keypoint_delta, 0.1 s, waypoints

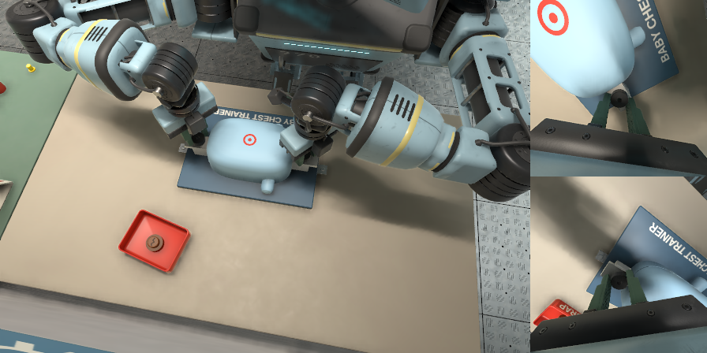R -162 668 374, 0 100 0, 81 0 59, 27. L 74 669 324, 0 100 -1, 81 1 58, 28. Base. Camera 741, -2 92 38, 100 2 0

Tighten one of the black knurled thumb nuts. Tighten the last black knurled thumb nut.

R500500502494500493505500501 L499500498507499507497501498 B499500500
